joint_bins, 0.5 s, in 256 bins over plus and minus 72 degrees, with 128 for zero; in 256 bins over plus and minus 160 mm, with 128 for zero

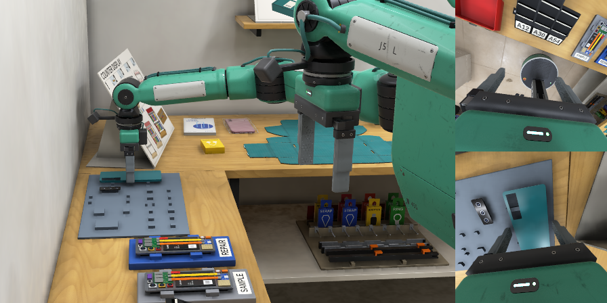R joints 82 70 -89 53 92 -83 -9, 567 -754 28, 0 0 -100, -16 -99 0, 88. L joints 126 48 -95 116 121 -100 69, 449 202 333, 0 0 -100, 0 -100 0, 110. Torso joints 546. Camera 845 1102 649, -27 -92 -29, -96 27 1

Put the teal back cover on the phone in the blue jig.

128 128 128 128 128 128 128 205 128 128 128 128 128 128 128 255 128
